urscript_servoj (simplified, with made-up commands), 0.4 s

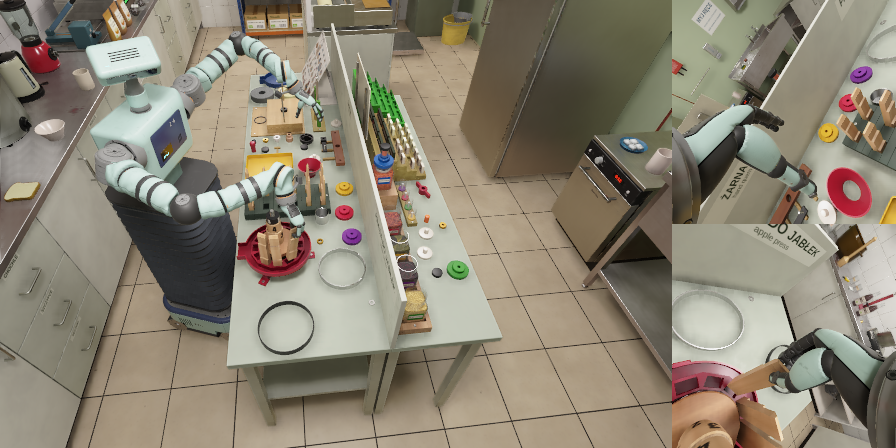R joints 81 38 -65 71 96 -118 122, 598 -182 249, -20 3 -98, 76 -63 -17, 5, tips 13 31 104, 18 49 105, 3 48 105. L joints 88 94 -81 113 97 -67 64, 493 345 343, 0 0 -100, -100 0 0, 81, tips 13 10 103, 18 -89 104, 3 -90 105. Torso joints 323. Base. Camera 937 -976 1221, -16 65 -74, 97 24 0
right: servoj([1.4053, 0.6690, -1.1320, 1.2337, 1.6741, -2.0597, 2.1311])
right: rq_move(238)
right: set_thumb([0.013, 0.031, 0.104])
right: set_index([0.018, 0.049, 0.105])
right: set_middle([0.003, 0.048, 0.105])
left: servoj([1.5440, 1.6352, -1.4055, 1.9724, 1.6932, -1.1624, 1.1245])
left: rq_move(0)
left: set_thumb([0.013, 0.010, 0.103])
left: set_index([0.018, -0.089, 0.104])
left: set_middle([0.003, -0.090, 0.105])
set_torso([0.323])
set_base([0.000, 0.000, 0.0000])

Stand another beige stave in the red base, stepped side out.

right: servoj([1.4004, 0.6659, -1.1411, 1.2368, 1.6733, -2.0647, 2.1521])
right: rq_move(255)
right: set_thumb([0.014, 0.043, 0.100])
right: set_index([0.018, 0.042, 0.102])
right: set_middle([0.004, 0.044, 0.103])
left: servoj([1.5444, 1.6346, -1.4056, 1.9724, 1.6930, -1.1632, 1.1254])
set_base([0.000, 0.000, -0.0002])
